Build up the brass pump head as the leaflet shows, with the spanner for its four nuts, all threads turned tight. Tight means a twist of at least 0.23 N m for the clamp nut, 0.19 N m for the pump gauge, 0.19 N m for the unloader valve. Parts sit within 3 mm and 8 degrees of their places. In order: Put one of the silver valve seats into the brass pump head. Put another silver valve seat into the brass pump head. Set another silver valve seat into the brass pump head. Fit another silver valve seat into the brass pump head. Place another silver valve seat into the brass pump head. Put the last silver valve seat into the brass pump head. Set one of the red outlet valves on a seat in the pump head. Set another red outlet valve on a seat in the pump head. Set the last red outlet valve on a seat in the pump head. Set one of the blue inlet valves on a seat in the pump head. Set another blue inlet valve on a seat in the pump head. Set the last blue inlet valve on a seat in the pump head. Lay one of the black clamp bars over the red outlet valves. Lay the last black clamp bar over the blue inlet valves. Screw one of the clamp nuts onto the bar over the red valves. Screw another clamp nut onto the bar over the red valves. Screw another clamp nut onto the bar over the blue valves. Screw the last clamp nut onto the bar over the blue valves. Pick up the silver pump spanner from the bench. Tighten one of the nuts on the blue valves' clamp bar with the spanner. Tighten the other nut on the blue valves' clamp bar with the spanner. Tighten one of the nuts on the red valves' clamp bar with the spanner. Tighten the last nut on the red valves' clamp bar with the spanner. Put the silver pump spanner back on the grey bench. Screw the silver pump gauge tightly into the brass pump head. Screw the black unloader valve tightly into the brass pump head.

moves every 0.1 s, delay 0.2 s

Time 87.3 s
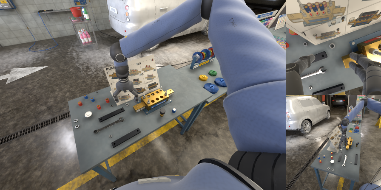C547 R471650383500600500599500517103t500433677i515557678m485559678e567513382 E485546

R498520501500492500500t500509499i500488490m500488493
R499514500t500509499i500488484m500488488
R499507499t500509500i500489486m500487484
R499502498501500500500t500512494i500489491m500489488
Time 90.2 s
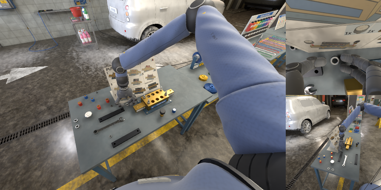C547 R468673388500600500593500536036t500470659i515528660m485528660e559527386 E485546

hold
Ri500501501
hold
Rm500501501
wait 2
R500497498
R501494498t500504500i500497501m500497501
R500494498t500505500i500495500m500495500
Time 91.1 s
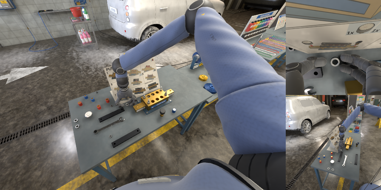C547 R468674388500600500593500536036t500470658i515528659m485528659e558528386 E485546

hold
R499497499t500503500i500495500m500495500
Rt500502500i500495500m500495500
Rt500502500i500495500m500495500
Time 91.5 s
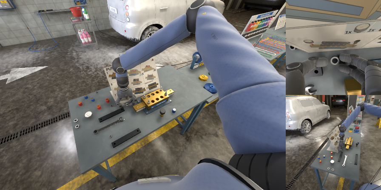C547 R468672388500600500593500536028t500474658i515525660m485525660e559527386 E485546

Rt500503500i500495500m500495500
Rt500504500i500495500m500495500
Rt500504500i500495500m500495500
Rt500504500i500495500m500495500
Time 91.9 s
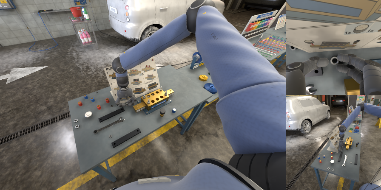C547 R468672388500600500593500536020t500477659i515519660m485519660e559527386 E485546

Rt500501500i500495500m500495500
Rt500503498i500498498m500498498
Rt500506496i500495497m500495497
Rt500510494i500493495m500494495
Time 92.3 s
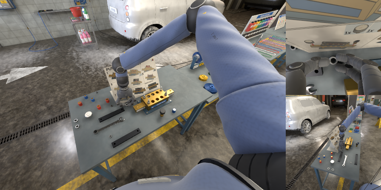C547 R468672388500600500593500536014t500479659i515515661m485515661e559527386 E485546

Rm500493496
Rt500511495i500491496m500491496
hold
hold
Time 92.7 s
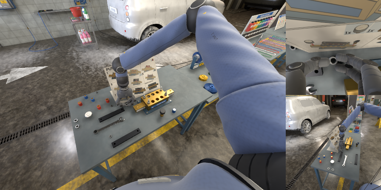C547 R468672388500600500593500536014t500479659i515515660m485516660e559527386 E485546

R500495499
R500490499
R499486499
R499485499
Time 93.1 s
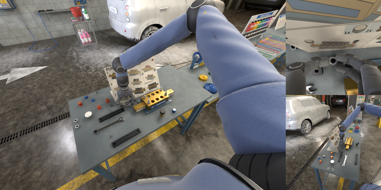C547 R468671388500600500593500536013t500479660i515515660m485515661e560526386 E485546

R499484499
R500482499
R504475498500504499500
R510468498500508499500e514481494
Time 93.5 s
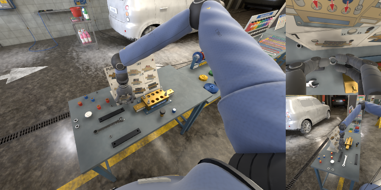C547 R468665388500600500593500536013t500479660i515515660m485515661e561523385 E485546

R517468498500514500500e523482493
R522472498500518500500
R525478497499519500500
R524482497499519500500
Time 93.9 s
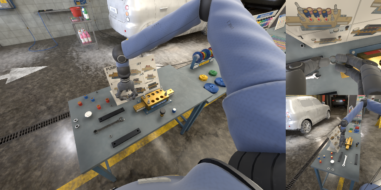C547 R474653388500600500598500522013t500479660i515515660m485515661e567515383 E485546

R524486497500520499500
R524487497500520499500
R524488497500520499500
R525489497500520500500
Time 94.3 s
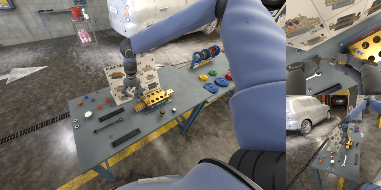C547 R484646387500600500600500494013t500479660i515515660m485515661e579512380 E485546

R524490497500520500500e527499493
R524490498500519499500e526499493
R524490498500519499500e526499492
R524491497499520500500e527502491
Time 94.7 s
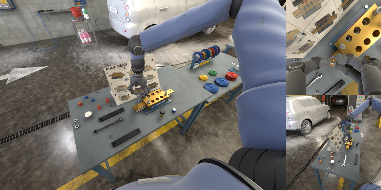C547 R494643386499600500594501466013t500479660i515515660m485515661e591512377 E485546

R524492497499520500500t500511493i500492496e527503491
R524494497500520499500e527503491
R525497497500519499500e526505491
R524501497500519499500e525507492
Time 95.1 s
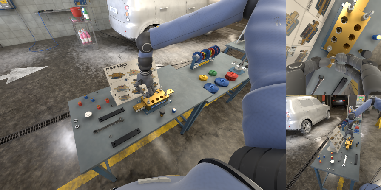C547 R505640386499600500580500440013t500479660i515515660m485515661e602511374 E485546

R523509498500519500500e524512493
R521517497500518500500
R516525497500513499500
R510529498500508499500
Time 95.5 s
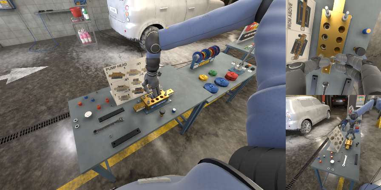C547 R515642385499600500561500421013t500479660i515515660m485515661e612514370 E485546

R504526498500504500500
R501517498
R500507498
R499501499
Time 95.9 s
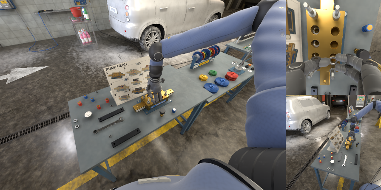C547 R519653385500600499552500414013t500479660i515515660m485515661e616521371 E485546

hold
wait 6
R500500499
R500502499
R499503499
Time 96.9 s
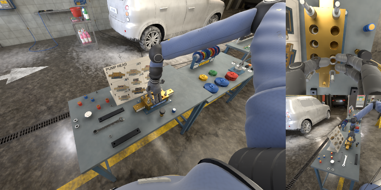C547 R519654385500600500552500415013t500479660i515515660m485515661e616523371 E485546

R499502499e498501501
R499501499
R499500498
hold
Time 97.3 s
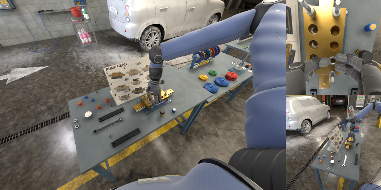C547 R519656385500600500552500415013t500479660i515515660m485515661e615524371 E485546

Ri500493497
hold
hold
hold
